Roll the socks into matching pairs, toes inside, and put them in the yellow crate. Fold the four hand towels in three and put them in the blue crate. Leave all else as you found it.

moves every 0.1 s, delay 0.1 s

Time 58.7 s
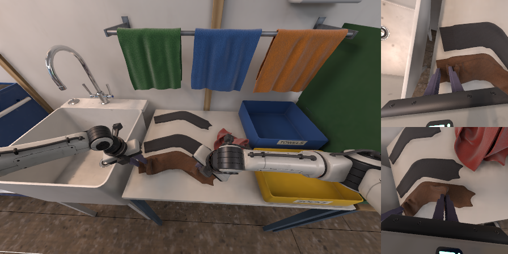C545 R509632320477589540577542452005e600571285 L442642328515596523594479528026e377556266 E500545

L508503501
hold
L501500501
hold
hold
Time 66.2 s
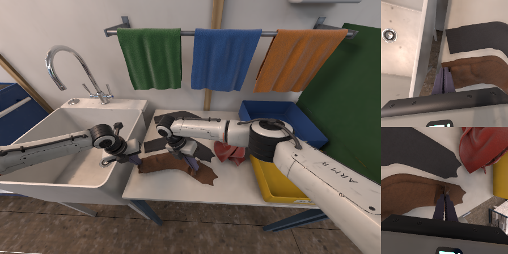C545 R507641322539592490582461458005e547560299 L437644330508597521595486528002e378557267 E500545

R500500500500500500521 L500500500500500500516
R500498500 L503499501
R500496500 L506499502
R500497500 L505499501
R500497500 L503498500
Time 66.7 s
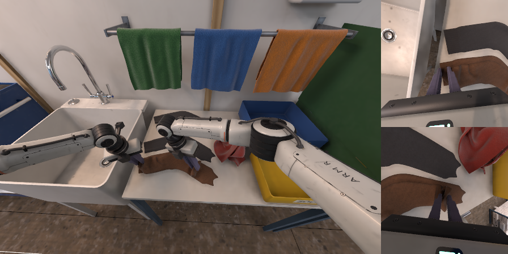C545 R507640322538592490582461457026e548560299 L438644330508597521595486528018e379557268 E500545

R499492501501500503500 L501491499
R498488501503500507500 L501483499
R497487502504500508500 L501479499e497489500
R497488502504500507500 L499480499
R498492501502500504500 L499488499
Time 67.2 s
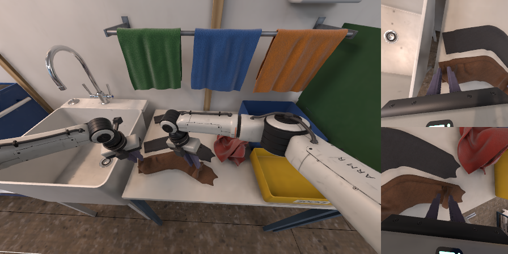C545 R505635322529595495585471456026e554557301 L439636330508597521595486528018e378554268 E500545

hold
R500500500
R500500500500500500500
hold
hold
hold
